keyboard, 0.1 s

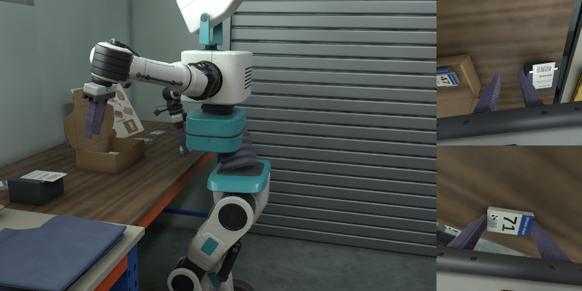R -138 466 1745, 25 97 3, -10 0 99, 94. L -403 287 1241, -25 97 6, -21 0 -98, 40. Base. Camera 483, 1 25 97, 100 -3 0

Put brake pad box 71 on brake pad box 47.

R> r19 x2
